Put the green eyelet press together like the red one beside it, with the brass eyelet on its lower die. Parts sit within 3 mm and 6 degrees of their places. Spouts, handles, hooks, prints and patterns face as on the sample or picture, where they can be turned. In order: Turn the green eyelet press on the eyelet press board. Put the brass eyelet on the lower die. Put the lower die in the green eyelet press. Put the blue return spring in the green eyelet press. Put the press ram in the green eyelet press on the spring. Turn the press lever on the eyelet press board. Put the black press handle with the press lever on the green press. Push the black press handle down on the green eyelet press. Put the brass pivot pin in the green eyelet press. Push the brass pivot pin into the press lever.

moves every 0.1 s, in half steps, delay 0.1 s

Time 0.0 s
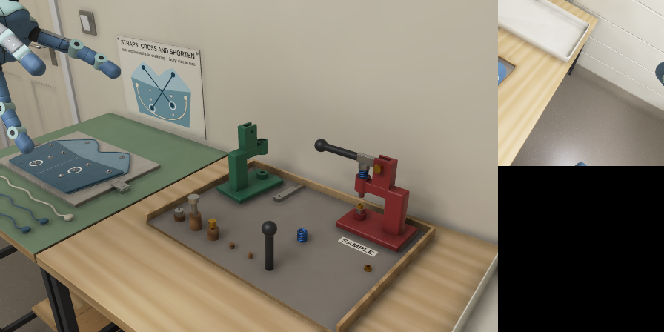C527 R443546380571559461445512418142t500418647i571541647m429541647e312514397

hold
B501499500
B502496500
B504491500
B507487500
B510483500
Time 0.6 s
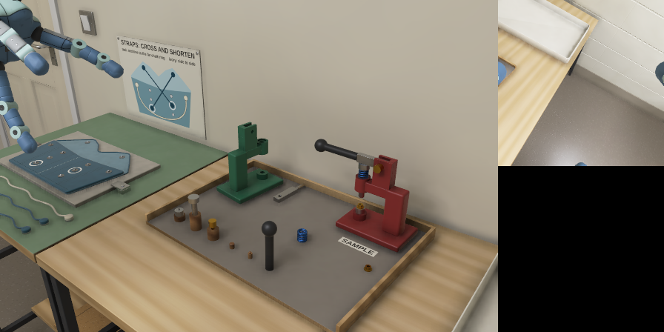C527 R444546379571559461445512417142t500418647i571541647m429541647e314514397

B511479500
B513476500
B515472500
B516470500
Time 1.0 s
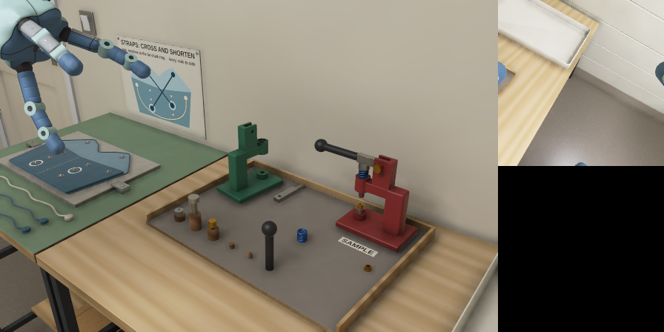C527 R456546378571559461445512417142t500418647i571541647m429541647e328514395

B517467500
B519465500
B519464500
B520463500
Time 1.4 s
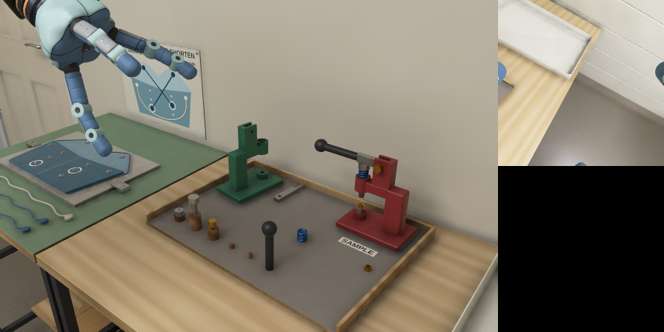C527 R471546376571559461445512417142t500418647i571541647m429541647e340514394

B520463500
B520463500
B520463501
B520463501
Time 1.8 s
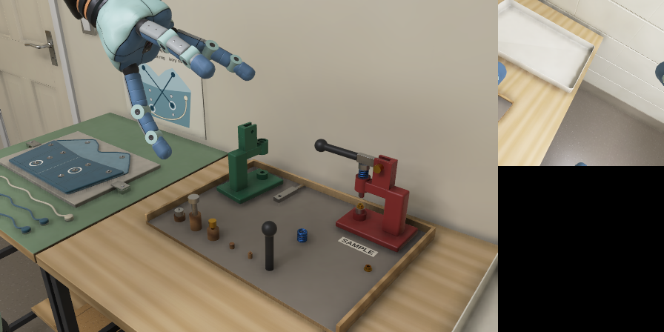C527 R489546374571559461445512417142t500418647i571541647m429541647e358514391

B519465500
B517467500
B516469500
B515472500
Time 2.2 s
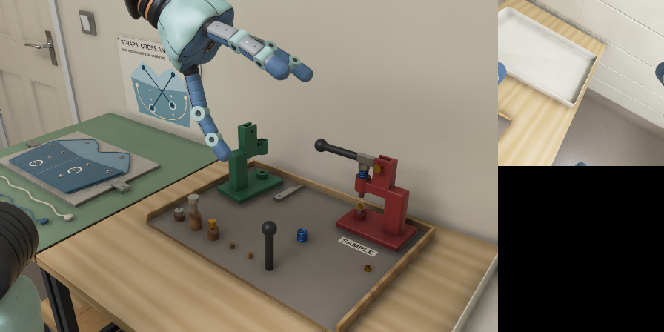C527 R507546372571559461445511417142t500418647i571541647m429541647e376514389

B513476500
B512479500
B509483500
B507486500
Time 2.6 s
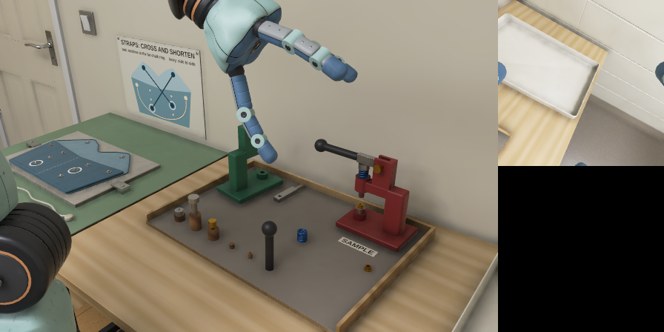C527 R519546370571559461445511417142t500418647i571541647m429541647e388514388

B505491500
B503495500
hold
hold
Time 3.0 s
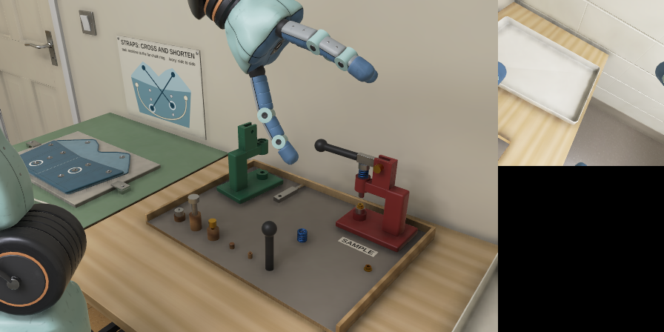C527 R524546369571559461445511417142t500418647i571541647m429541647e393514387

hold
hold
hold
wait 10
R496508522499498502500t500511500i491495500m509495500
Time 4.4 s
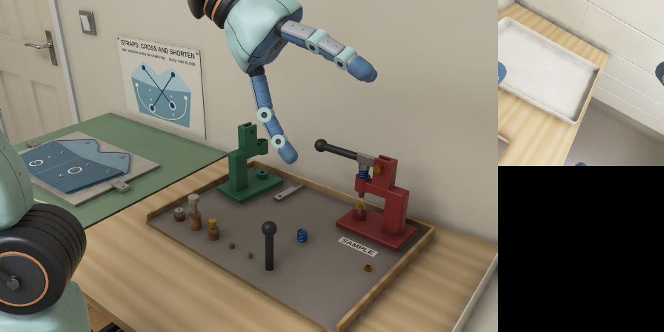C527 R524546369571559461445512417142t500418647i571541647m429541647e393514387

R491516548497496503500t500512500i490494500m510494500
R487524570496492505500t500511500i490495500m509495500
R483530585497490509500t500507499i491495499m509495499
R482534594497490509500t500506500i491495500m509495500
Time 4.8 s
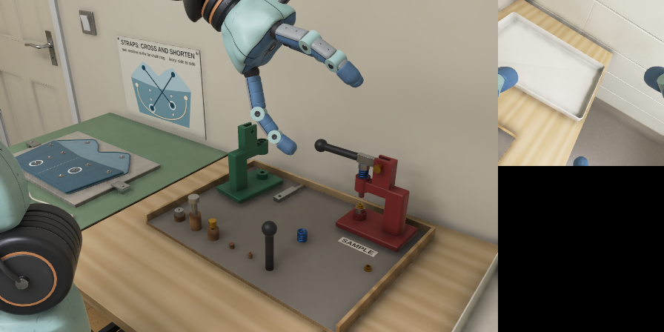C527 R522549379571560462447509415125t500430647i561535647m439535647e394513379

R483534598495490509500t500505500i491494500m509495500
R485532593495488509500t500506500i490494500m510494500
R492520557497492507500t500507500i496498500m504498500
Rt500508500i496498500m504498500
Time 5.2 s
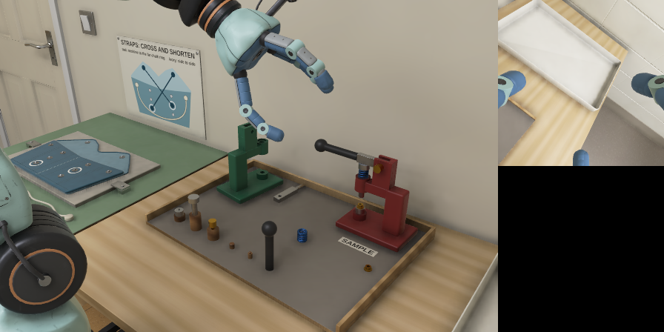C527 R518556401570563465455501411101t500438647i549528647m451528647e407510369

Rt500508500i498499500m503498500
Rt500507500i485491498m515491498
R500500500t500500499i498499500m502499500
Rt500501500
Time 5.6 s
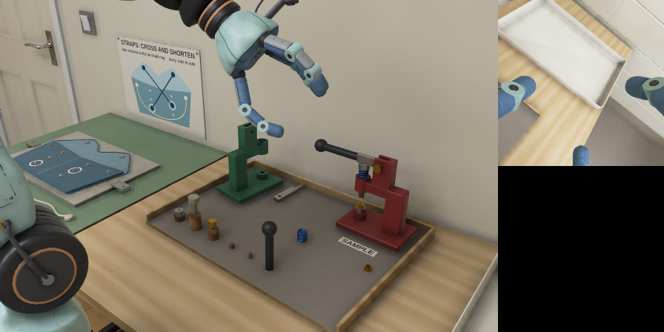C527 R518557401569564466455501411088t500446647i544526647m456526647e407510369

R499502504502498501500
R497506518502488507500i503502500
R493512536501474513500
R490518556503460520500
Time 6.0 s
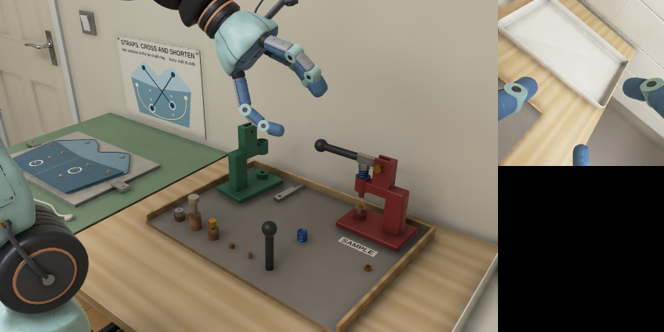C527 R517558404569566471461500408088t500447647i545526647m455526647e406510369

R487522570504450525500
R487526576504446529500
R488528579504444529500
R488528583504442529500
